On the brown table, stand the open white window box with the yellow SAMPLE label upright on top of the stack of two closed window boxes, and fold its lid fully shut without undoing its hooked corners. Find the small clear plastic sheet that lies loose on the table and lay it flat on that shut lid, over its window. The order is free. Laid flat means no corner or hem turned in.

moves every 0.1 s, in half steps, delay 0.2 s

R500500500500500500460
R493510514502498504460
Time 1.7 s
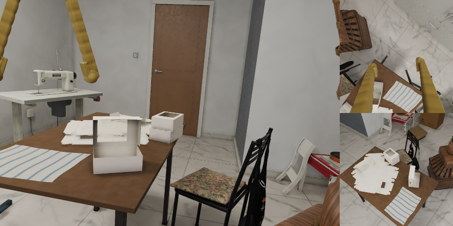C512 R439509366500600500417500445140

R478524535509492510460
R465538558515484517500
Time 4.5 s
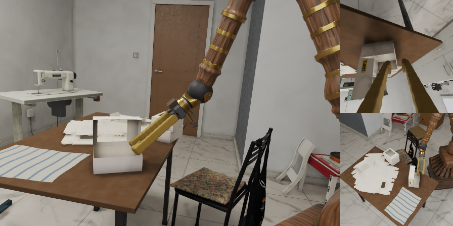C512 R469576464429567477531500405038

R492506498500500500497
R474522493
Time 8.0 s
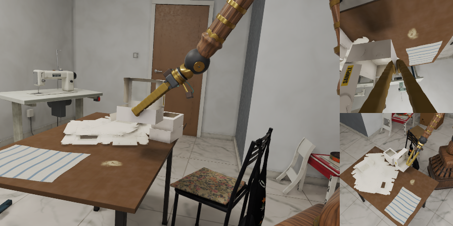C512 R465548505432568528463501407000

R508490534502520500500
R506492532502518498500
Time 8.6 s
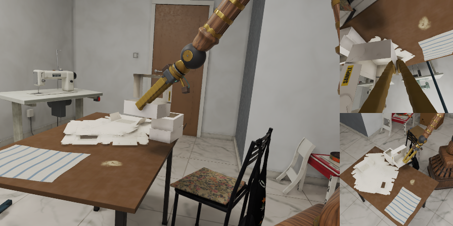C512 R468545516440568542444502417000

R508498528502516500500
R508498530502516500500
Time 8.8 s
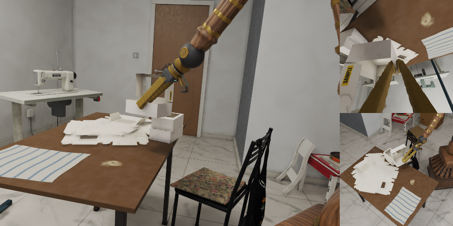C512 R468545519442569545440502420000

R508498534502520500500
R510500538500524498500
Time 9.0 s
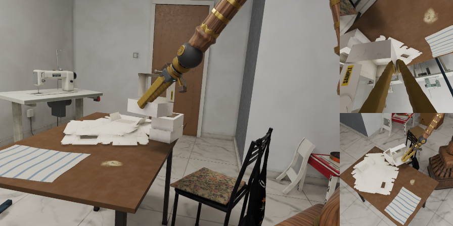C512 R469544522445568548436502423000

R512502539500524498500
R510502540502524500500
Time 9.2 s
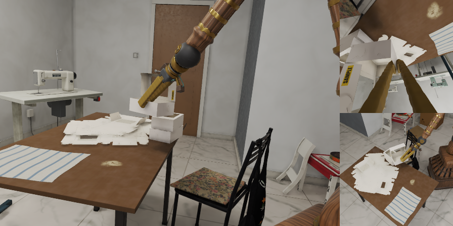C512 R470544527451568554428503430000

R513500549502530500500
R515502561502538498500
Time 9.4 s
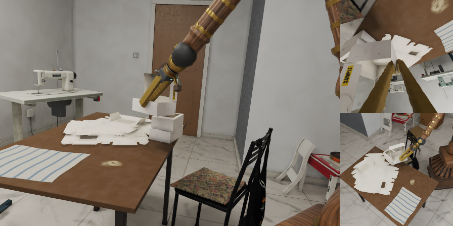C512 R471544530454569557424503435000

R518502571502546498500
R520502577504550498500
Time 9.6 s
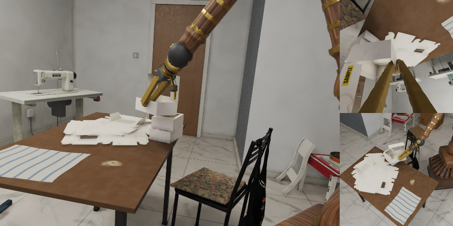C512 R473545538464569563415503448000

R522502581504552498500
R521502583504552498500
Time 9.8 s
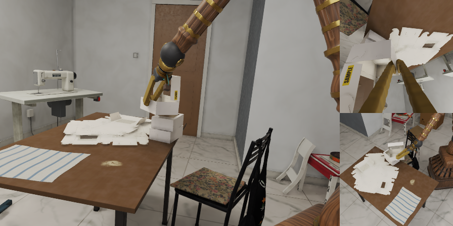C512 R474545544473569568408503460000

R521500585504552498500
R521502583504554498500
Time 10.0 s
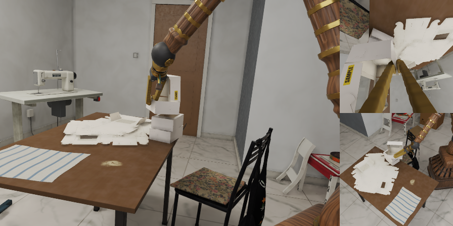C512 R477545555491569572401505483000

R521502583504554498500
R523504587504552498500
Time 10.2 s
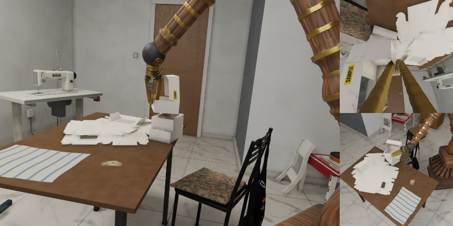C512 R480546564506569572400505504000

R521510583504546498500
R518518571506536498500
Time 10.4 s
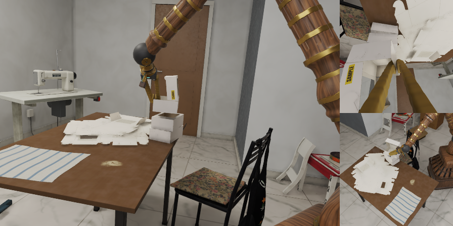C512 R482546571517569571402506519000

R513518551506522498500
R505510524
